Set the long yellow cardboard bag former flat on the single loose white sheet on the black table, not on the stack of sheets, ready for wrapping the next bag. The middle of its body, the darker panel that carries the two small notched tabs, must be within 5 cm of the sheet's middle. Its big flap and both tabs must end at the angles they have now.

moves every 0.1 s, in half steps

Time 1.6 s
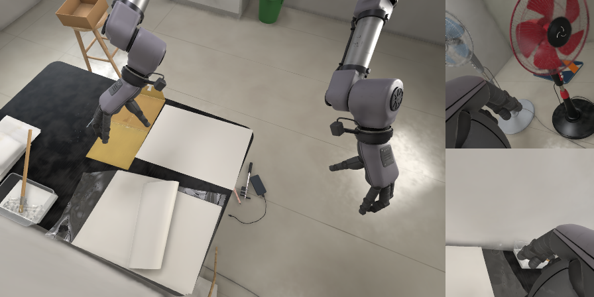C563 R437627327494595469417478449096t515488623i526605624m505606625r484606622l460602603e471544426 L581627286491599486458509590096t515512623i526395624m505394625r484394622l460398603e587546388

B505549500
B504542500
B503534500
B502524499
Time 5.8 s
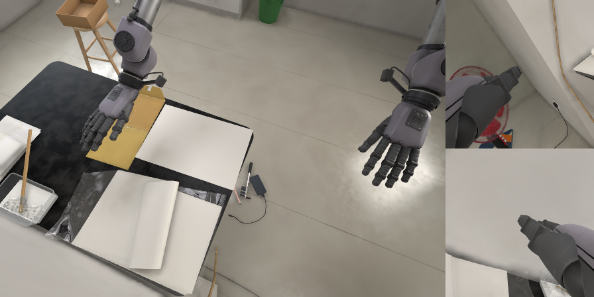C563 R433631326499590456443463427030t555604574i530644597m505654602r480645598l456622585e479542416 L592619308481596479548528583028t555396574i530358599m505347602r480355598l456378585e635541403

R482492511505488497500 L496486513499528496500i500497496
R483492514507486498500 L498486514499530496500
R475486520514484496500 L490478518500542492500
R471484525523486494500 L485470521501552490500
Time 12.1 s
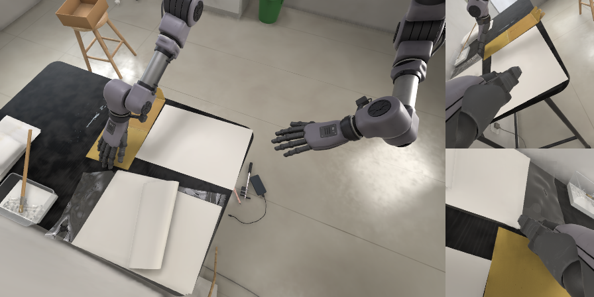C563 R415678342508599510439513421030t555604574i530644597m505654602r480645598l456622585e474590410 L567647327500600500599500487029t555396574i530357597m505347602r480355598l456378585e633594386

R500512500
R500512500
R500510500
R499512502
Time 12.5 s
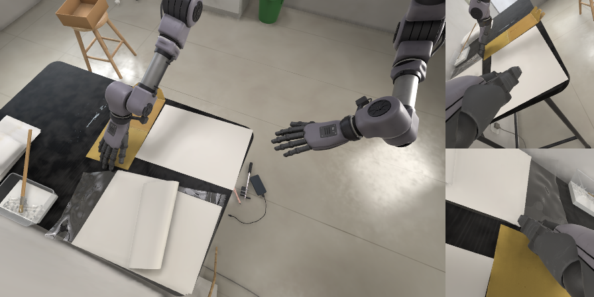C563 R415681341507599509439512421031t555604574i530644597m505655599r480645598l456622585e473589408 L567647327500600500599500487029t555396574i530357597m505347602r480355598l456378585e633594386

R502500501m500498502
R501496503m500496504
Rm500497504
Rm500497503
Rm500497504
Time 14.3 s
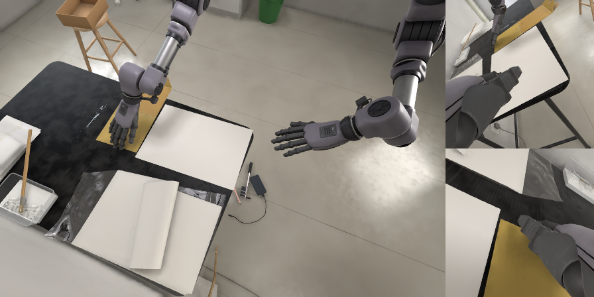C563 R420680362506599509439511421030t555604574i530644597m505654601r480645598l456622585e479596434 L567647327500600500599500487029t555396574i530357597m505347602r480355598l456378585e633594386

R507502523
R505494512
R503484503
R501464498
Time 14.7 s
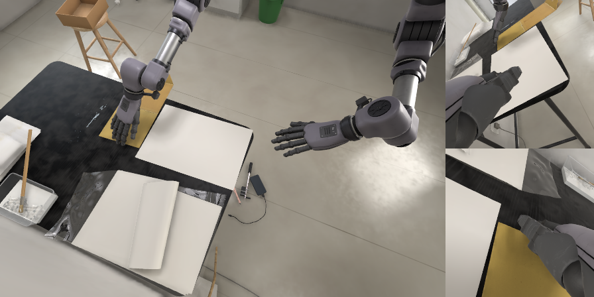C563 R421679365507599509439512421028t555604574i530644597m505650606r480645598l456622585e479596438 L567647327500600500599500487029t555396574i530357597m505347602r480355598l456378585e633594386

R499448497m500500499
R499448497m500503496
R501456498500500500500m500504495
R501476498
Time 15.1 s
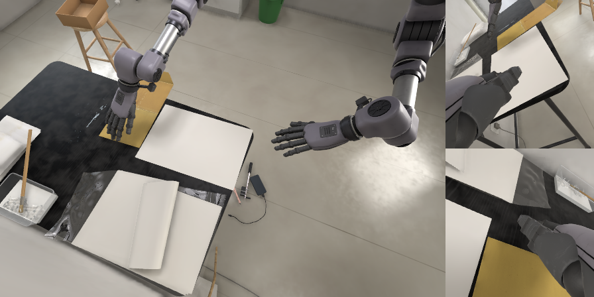C563 R421668364507599510439512421029t555604574i530644597m505652603r480645598l456622585e479596442 L567647327500600500599500487029t555396574i530357597m505347602r480355598l456378585e633594386

R500492500
hold
hold
Rt503498501i500498502
Rt519481512i499490511m500494507r501491508l500499502
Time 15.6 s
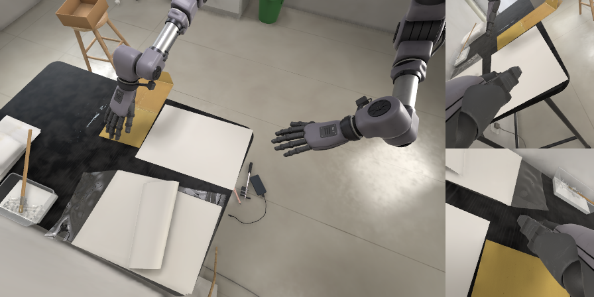C563 R421667364507599510439512421030t557603575i530643598m505653602r480644598l456622585e478596443 L567647327500600500599500487029t555396574i530357597m505347602r480355598l456378585e633594386

Rt522452530i497477520m500479516r505452523l504480515
Rt501424544i496468523m500467520r508409505l513438514
Rt458408541i497476516m500461517r508408466l517419483
Rt441427523i498483509m500473508r504443447l512439462
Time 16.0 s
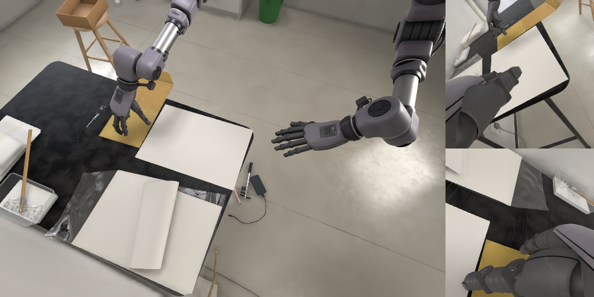C563 R421667364507599510439512421080t552519624i527612622m505615624r489546593l471548590e478596443 L567647327500600500599500487029t555396574i530357597m505347602r480355598l456378585e633594386

Rt456455505r501483460l505474461
Rt481479497
Rt491492497l500500494
R506498508501496504500t494504500i500496501m500496500r500500499l500500497
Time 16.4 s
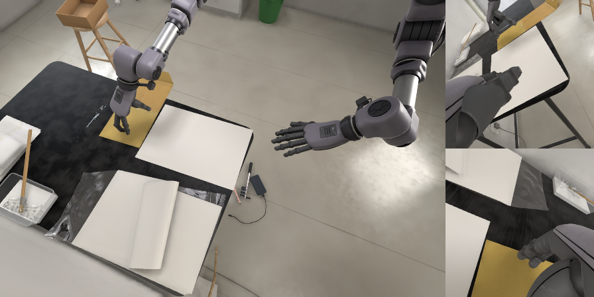C563 R421667364507599510440512421096t518488623i526606624m505607625r489540567l473538561e478596443 L567647327500600500599500487029t555396574i530357597m505347602r480355598l456378585e633594386

R516494524505490512500t495510501i499493501m500492500
R533492548510482522500t498512501i499490501m500490500
R554488575517472534500t499512500i499490500m500489500
R570486593523466541500t500511500i499490500m500489500
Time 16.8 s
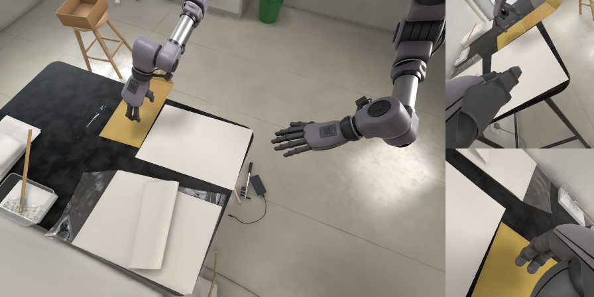C563 R431664380480596520454509412073t515504624i525592625m505593625r489540566l473537559e493596459 L567647327500600500599500487029t555396574i530357597m505347602r480355598l456378585e633594386

R574488600529466542500t500511500i499490500m500489500
R571494602535466542500t500511500i499490500m500489500
R573498602545464543500t500512500i499489500m500489500
R567504594550462541500t500511500i499489500m500488500
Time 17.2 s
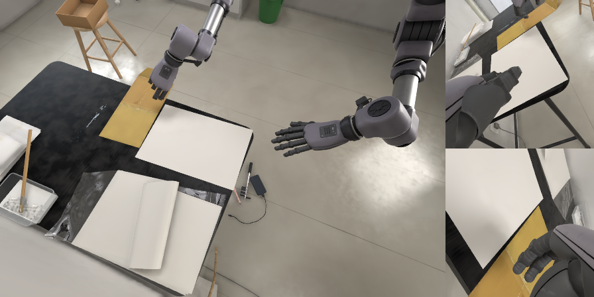C563 R444662400449578535471523407050t515516624i524581625m505581625r489540566l473537559e510592469 L567647327500600500599500487029t555396574i530357597m505347602r480355598l456378585e633594386

R560510583555458538500t500508500i499489500m500488500
R549514572556456534500t500508499i500495500m500496500r500500499
R541516559555454532500t500498500i500499500
R533520548552452529500t500499500i500498500m500499500
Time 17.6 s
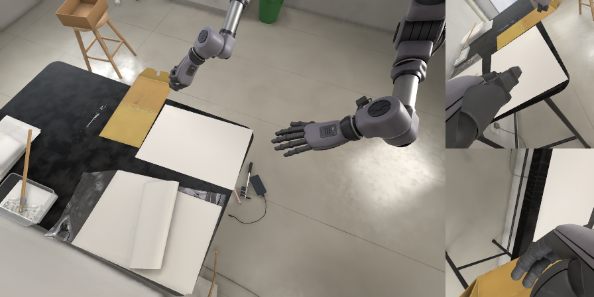C563 R453664415419545538492555417038t515522624i523574625m505575625r489540566l473537559e524587475 L567647327500600500599500487029t555396574i530357597m505347602r480355598l456378585e633594386

R527522540552452527500t501508499i499493499m500494499
R521522534553448525500t502526493i499485497m500486496r500500497l500500498
R514522529551446524500t499500500i500499500m500499500r500500501l500500501
R509524526549446524500t499492502i500504501r500500501l500500501
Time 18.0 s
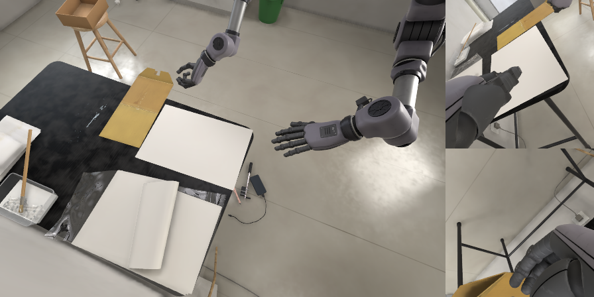C563 R456668421402516514506583445018t516534622i522566624m505567623r489540565l473537559e525584478 L567647327500600500599500487029t555396574i530357597m505347602r480355598l456378585e633594386

R506526521547444523500
R504526516545444522500t500493501
R500526513545444522500i500501500
R493532508543444522500
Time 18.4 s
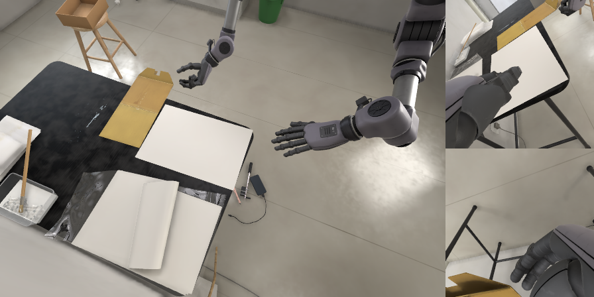C563 R457674423405500469505599485034t515522624i523571625m505571625r489540566l473537560e516585481 L567647327500600500599500487029t555396574i530357597m505347602r480355598l456378585e633594386

R489538501540450519500
R489536496531464514500
R492528493515484505500
R494516494504496499500
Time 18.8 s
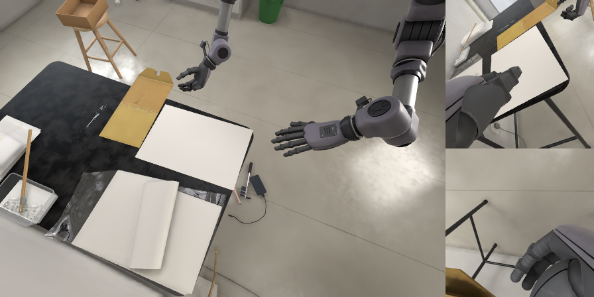C563 R455680421412500453500600500034t515522624i523571625m505571625r489540566l473537560e511587478 L567647327500600500599500487029t555396574i530357597m505347602r480355598l456378585e633594386

hold
hold
hold
hold
R494500494t500504500i500496500m500497500
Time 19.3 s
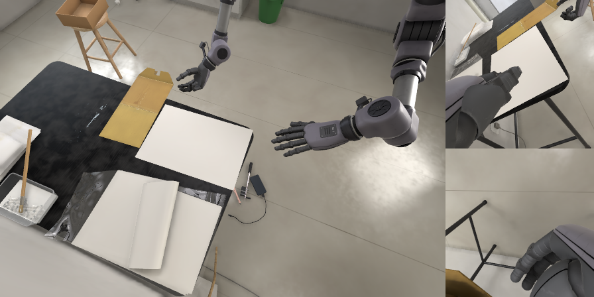C563 R455680421412500453500600500034t515522624i523571625m505571625r489540566l473537560e511587478 L567647327500600500599500487029t555396574i530357597m505347602r480355598l456378585e633594386

R485500489t500505500i500495500m500496500
R470500482t500505500i500495500
R459500477t500504500i500495500m500496500
R454500473t500504500i500495500m500496500
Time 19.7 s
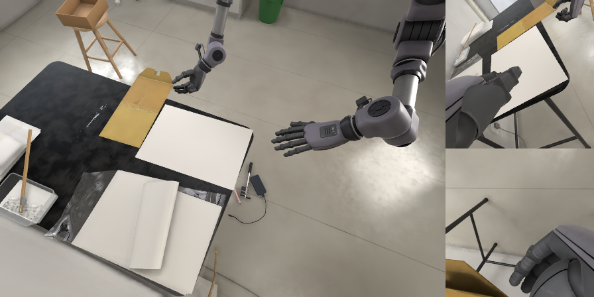C563 R449680417411500453500600500024t515527624i522566625m505567625r489540566l473537560e508589476 L567647327500600500599500487029t555396574i530357597m505347602r480355598l456378585e633594386

R453500475t500504500i500495500m500496500
R464500481t500504500i499495500m500496500
R478500489t500504500i499495500m500496500
R491500495t500504500i499494500m500496500
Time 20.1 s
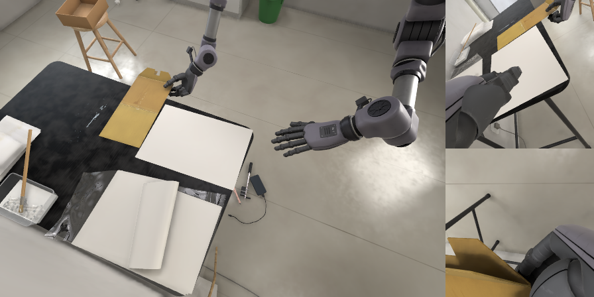C563 R441680413412500453500600500014t515532624i522559626m505562625r489540566l473537560e503590474 L567647327500600500599500487029t555396574i530357597m505347602r480355598l456378585e633594386

Rt500504500i499494500m500496500
R500500500t500504500i499494499m500496500
R500500500t500504500i500495499m500496500
Rt500504500m500496500
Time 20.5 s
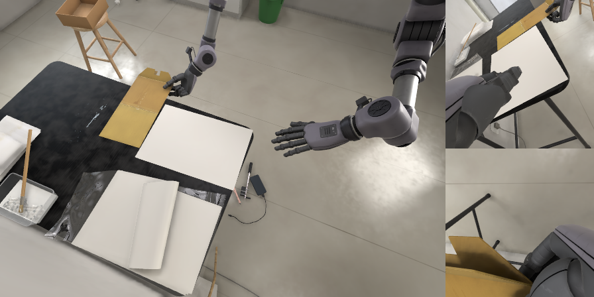C563 R441680413411500453500600500003t515537624i521552625m505557625r489540566l473537560e503591473 L567647327500600500599500487029t555396574i530357597m505347602r480355598l456378585e633594386

Rt500504500i500498500m500496500
Rt500499500i500501500m500496500
Rm500496500
Rt502517494i499492497m500494497r500500499l500500499
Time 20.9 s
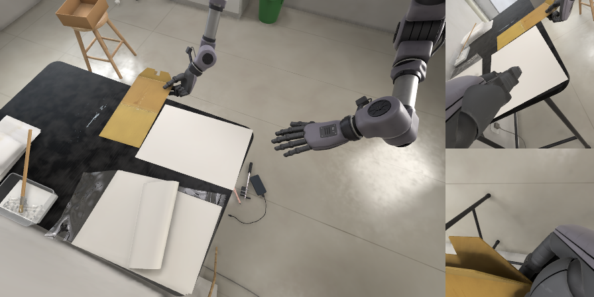C563 R441680413411500453500600500001t515537625i521553625m505553625r489540566l473537560e503591473 L567647327500600500599500487029t555396574i530357597m505347602r480355598l456378585e633594386

Rt504534484i499484493m500488492r500500497l500500497
Rt506543474i498478488m500482487
Ri498478488r500500497
R500494500t507540475i498477488r500500497l500500498
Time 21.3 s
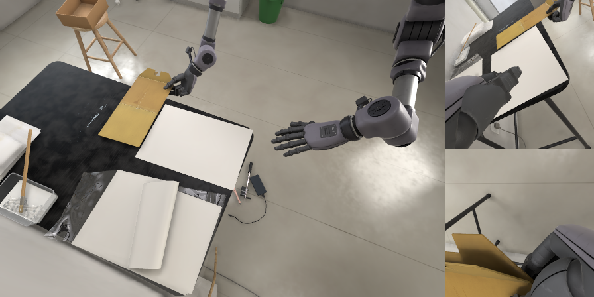C563 R441680413411500454500600500000t514541623i521551625m505551624r489540563l473537557e503591473 L567647327500600500599500487029t555396574i530357597m505347602r480355598l456378585e633594386

R500486500l500500498
R500470500r500500497l500500498
R500458500r500501497l500500498
R502452501
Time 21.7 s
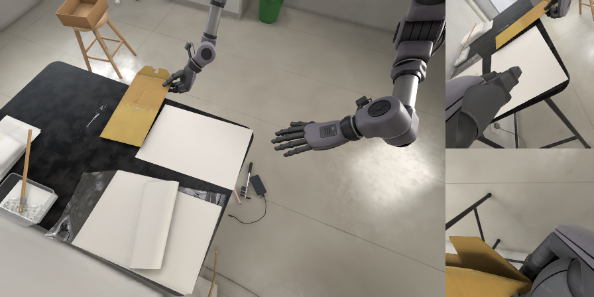C563 R441674413411500453501600500000t514541623i521551625m505551624r489541559l473537555e505588478 L567647327500600500599500487029t555396574i530357597m505347602r480355598l456378585e633594386

R502454501i498476487r500501497l500501498
R500470500
hold
Rm500482489r500501499l500501498
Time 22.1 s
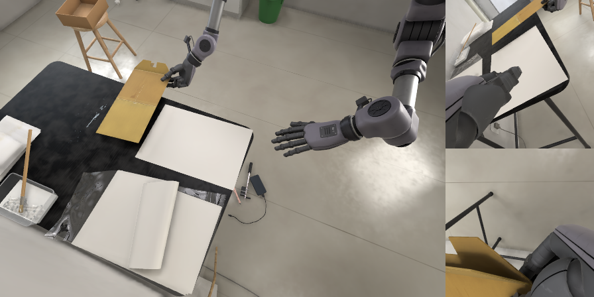C563 R441668413412501453501600500000t514541624i521551625m505551624r488542556l473538553e507586482 L567647327500600500599500487029t555396574i530357597m505347602r480355598l456378585e633594386

hold
R500498500
R501492498500494500500 L497502501498500499500
R502482492501484498500r500501500l500501500 L493504502
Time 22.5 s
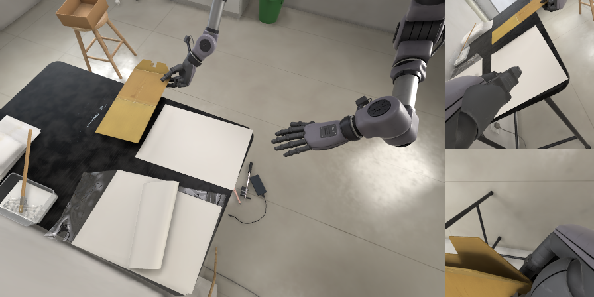C563 R441667413412501452501600500000t514541624i521551625m505551624r488542556l473539551e507585483 L567647327500600499599499487029t555396574i530357597m505347602r480355598l456378585e633594386

R504470487503472497500 L488506505496502499500
R510462480503460497500 L486508504
R515460473505454497500 L484510505496500499500
R517462465506452495500 L481512507
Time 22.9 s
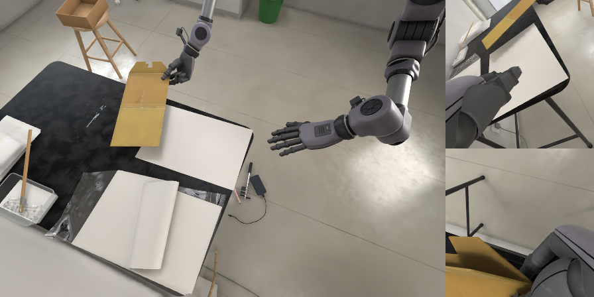C563 R445659406432506427503600505000t514541624i521551625m505551624r488543556l472540551e499578493 L563649328501600496599498486029t555396574i530357597m505347602r480355598l456378585e629595389

R517466459505452497500 L483512507497500501500
R517470457506452500500 L484512505
R519474453507450498500 L483512507
R520478450505450497500 L481512507
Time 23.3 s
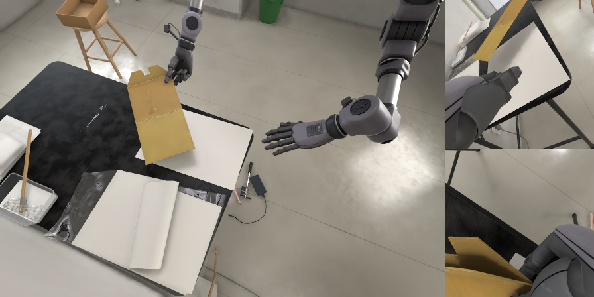C563 R450654398458510410503599510000t514541624i521551625m505551624r488543556l472540551e492575495 L560652329501600496599499486029t555396574i530357597m505347602r480355598l456378585e626596390

R522482444504450499500 L481512507
R525488441504450499500 L483512507
R526494437503450497500 L486512506502500501500
R524502436504450495500 L483512507
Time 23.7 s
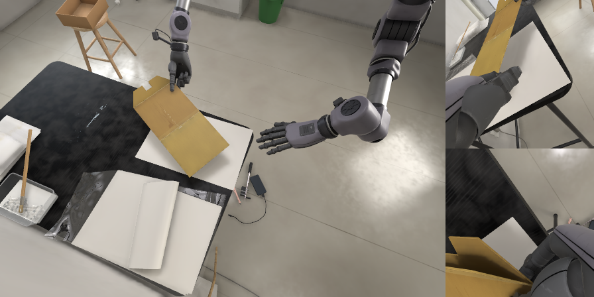C563 R456652385495514401500599514000t514541624i521551625m505551624r488543556l472540551e482577491 L556654331501600496599499486029t555396574i530357597m505347602r480355598l456378585e622597392

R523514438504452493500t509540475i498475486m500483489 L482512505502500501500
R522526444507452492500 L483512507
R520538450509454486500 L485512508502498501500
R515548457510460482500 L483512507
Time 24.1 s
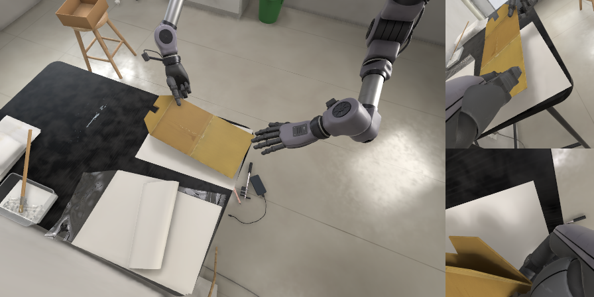C563 R463658373531517407501598518000t515541624i521551625m505551624r488543556l472540551e477585477 L553657333500600498599499487029t555396574i530357597m505347602r480355598l456378585e618598393

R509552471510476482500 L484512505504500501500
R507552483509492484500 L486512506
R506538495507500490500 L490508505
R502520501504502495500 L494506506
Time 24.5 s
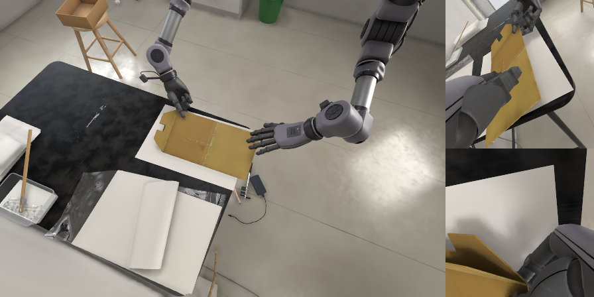C563 R465668369543518411510596524000t516541624i521551625m505551623r488543556l472540551e477591464 L549659334500600499599500487029t555396574i530357597m505347602r480355598l456378585e615598393

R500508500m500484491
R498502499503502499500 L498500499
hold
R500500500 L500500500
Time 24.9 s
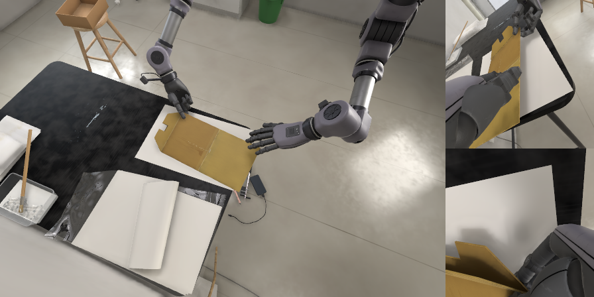C563 R465669369542519411512596526000t516541624i521551625m505551624r488543556l472540551e477591463 L549660334500600499599500487029t555396574i530357597m505347602r480355598l456378585e614598393

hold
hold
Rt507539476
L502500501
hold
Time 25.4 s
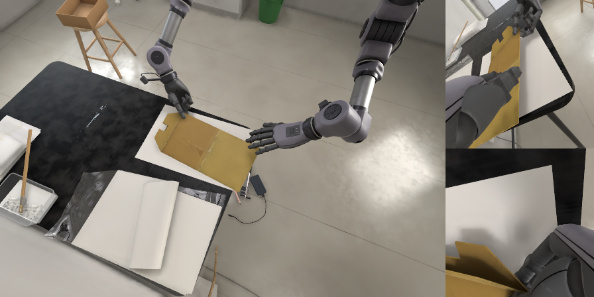C563 R465669369542519411511596526000t516541624i521551625m505551624r488543556l472540551e477591463 L549660334500600499599500487029t555396574i530357597m505347602r480355598l456378585e614598394

hold
hold
R501500498510498509500t503522491i499487494m500492496 L495512503
R501500496519496519500t500501500i500499500m500499500 L488526505
R502500492526494525500t500499500i500501500m500501500 L477546507
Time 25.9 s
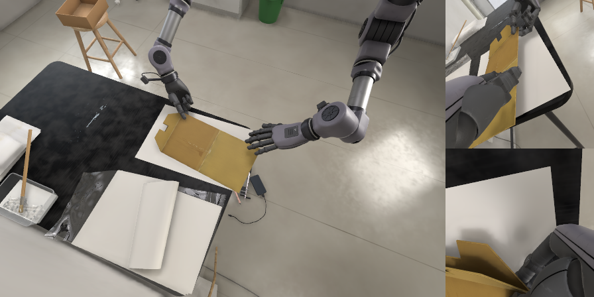C563 R465669368541528413504594532000t515540624i521552625m505552625r488543556l472540551e476591464 L548663335500600499599500487029t555396574i530357597m505347602r480355598l456378585e613599394

R505504491527492527500 L472562510
R505508489527492527500t500500499i500500499m500501499 L477566507500500500500
R507510490529494528500t500500499i500501499 L483564507
R505508489528494525500t500496499i500505499m500504499 L490558505
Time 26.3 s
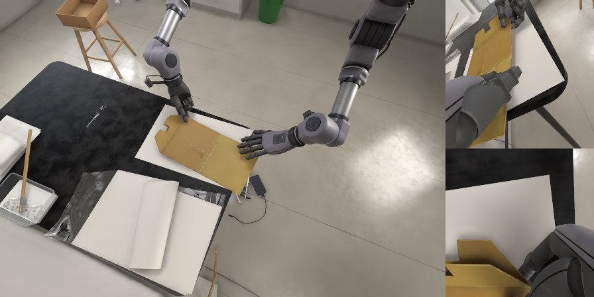C563 R466672367537553424483584551001t515538624i521554625m505554625r488543556l472540551e477592460 L543677337500600500599500487029t555396574i530357597m505347602r480355598l456378585e606599392

R502506492523494522500t500490501i501511500m500509500r500498504l500499504 L495544503
R501504496516496515500t500487501i501513500m500513500r500499505l501498505 L497528501
R503500499510498509500t500492501i501508501r500499505l501498506 L500516500
R502500507t500498500m500504500r500499505l500499504 L502508501
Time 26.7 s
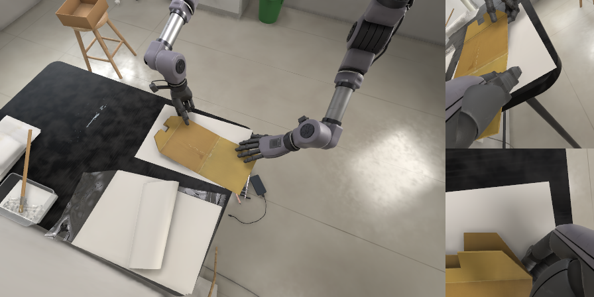C563 R466673366532566432472575560023t515527624i522566625m505564624r488542560l473538556e480594456 L542683337499600500599501487030t555396574i530357597m505344599r480355598l456378585e604599389

R502502520m500503501r500499505l500500503
R503502530m500503502r500498504l500500502 Lm500503504
R503500537
R506500542 Lm500504505
